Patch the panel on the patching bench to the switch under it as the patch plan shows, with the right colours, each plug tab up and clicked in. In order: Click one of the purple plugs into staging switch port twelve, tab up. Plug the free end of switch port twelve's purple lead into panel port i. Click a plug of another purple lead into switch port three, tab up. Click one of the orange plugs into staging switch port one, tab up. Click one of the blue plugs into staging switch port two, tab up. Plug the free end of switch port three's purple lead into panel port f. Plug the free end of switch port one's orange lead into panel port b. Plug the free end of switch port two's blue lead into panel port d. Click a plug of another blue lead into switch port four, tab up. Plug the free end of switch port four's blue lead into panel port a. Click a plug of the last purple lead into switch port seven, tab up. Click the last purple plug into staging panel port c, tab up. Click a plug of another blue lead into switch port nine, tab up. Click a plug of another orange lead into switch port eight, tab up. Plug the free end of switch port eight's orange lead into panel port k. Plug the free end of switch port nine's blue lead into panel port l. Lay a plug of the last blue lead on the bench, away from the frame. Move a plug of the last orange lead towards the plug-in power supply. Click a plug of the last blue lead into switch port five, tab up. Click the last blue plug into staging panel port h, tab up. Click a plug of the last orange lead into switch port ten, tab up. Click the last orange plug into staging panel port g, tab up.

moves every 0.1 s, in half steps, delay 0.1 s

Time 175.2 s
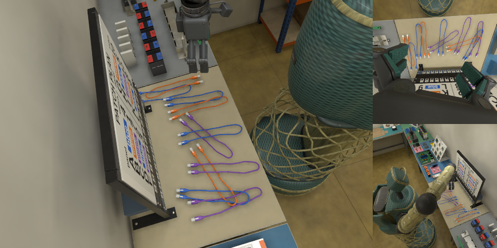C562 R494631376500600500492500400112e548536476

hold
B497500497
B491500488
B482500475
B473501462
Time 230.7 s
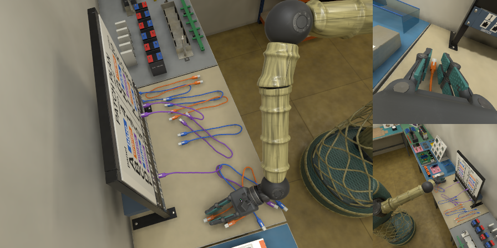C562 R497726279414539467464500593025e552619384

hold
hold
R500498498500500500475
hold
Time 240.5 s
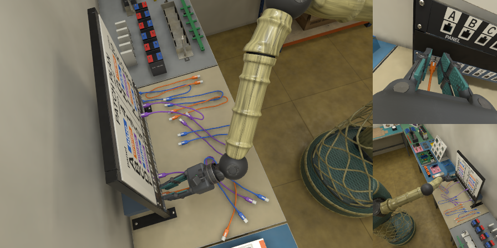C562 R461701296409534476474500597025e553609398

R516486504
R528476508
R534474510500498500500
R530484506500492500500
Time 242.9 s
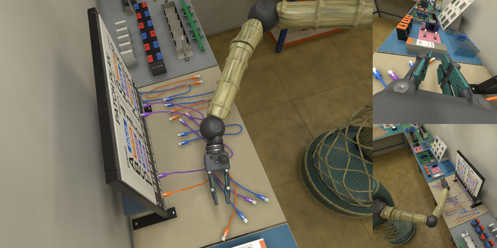C562 R505709291512535407401500487025e554668450

R548516480498448500500
R548516478500448500500
R548520478500450498500e488520418
R542518482500458498500e492514430
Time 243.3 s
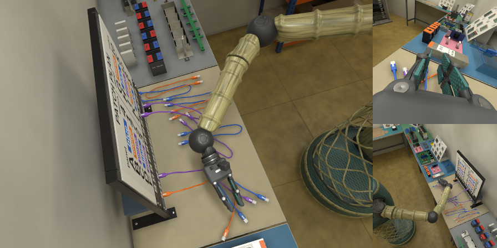C562 R516713287550534420415500447025e551675433

R530514488500470500500e494510446
R518502492502482502500
R510502496502492500500
R504500496
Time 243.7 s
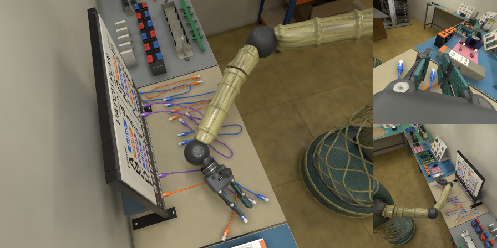C562 R520714285561534429424500435025e550676426

hold
hold
hold
R498506496504502504500
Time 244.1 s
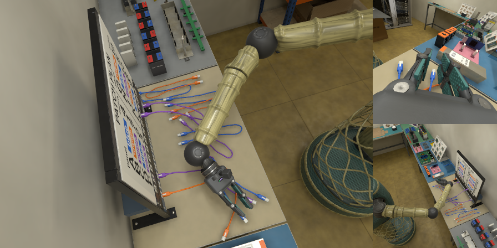C562 R520715285561534429424500435025e550676425

R496516492508504508500
R496526490512508510500
R496534488514508512500
R496536492510506508500
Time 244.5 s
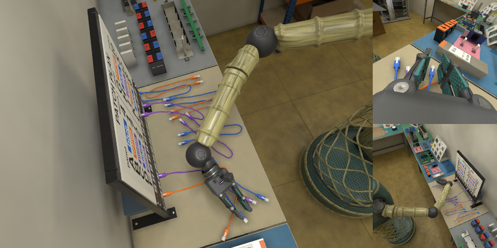C562 R519720283556544429421500438025e549673425

R498532494e502510494
R500526500e504518498
R500514498500500502500
hold
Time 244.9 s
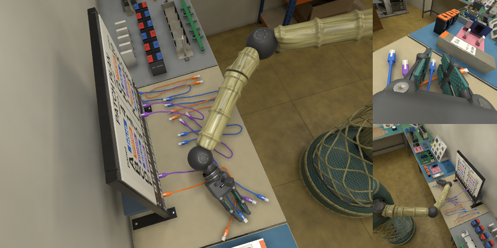C562 R519725282554545429421500439025e549675423

R502502498
hold
hold
hold
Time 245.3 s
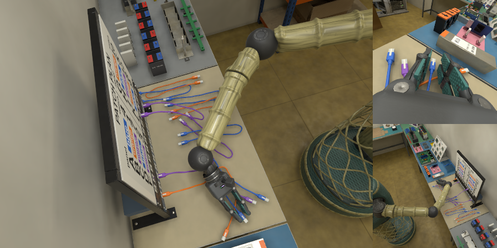C562 R519726282554546429421500439025e549675423

hold
R502500500500500500475
hold
hold
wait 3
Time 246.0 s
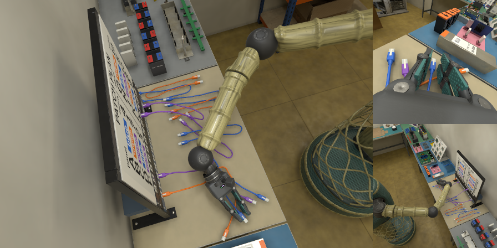C562 R519726282554546429421500439015e549675423

hold
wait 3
R500492500
R500480500
R502460500500504500500
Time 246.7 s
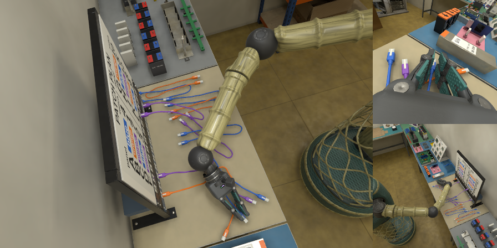C562 R519725282554546429421500439013e549674424

R504442500498512498500e498474532
R506424502498524498500e500466554
R510412504498536498500e504452576
R512400504498544500500e506434582
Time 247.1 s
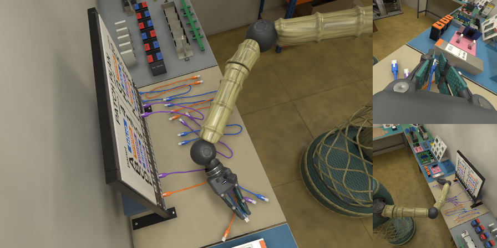C562 R520712282545545423413500450013e549666435

R516400504498546500500e508426574
R514412502498542500500e510424562
R512426500498536500500e506424540
R508434500498532500500e508416530
